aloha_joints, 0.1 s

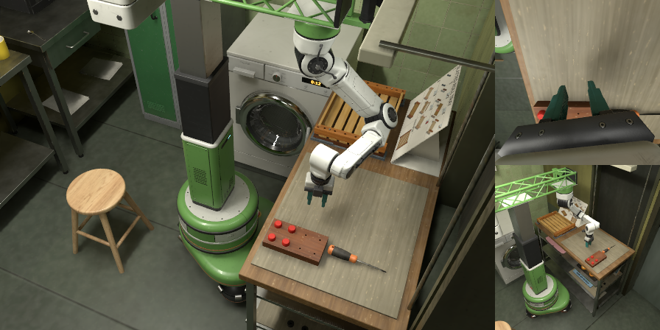R joints -29 47 114 129 -43 -102 -26, 453 -208 957, -1 1 -100, 98 19 0, 39. Torso joints 606. Base. Camera 673 -1287 2311, -28 62 -73, 91 40 -1
[-0.512, 0.821, 1.994, 2.255, -0.755, -1.774, -0.447, 0.41, 0.606, 0.000, 0.000, 0.000]

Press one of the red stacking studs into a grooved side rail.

[-0.252, 0.745, 1.855, 2.148, -0.737, -1.816, -0.395, 0.41, 0.606, 0.000, 0.000, 0.000]
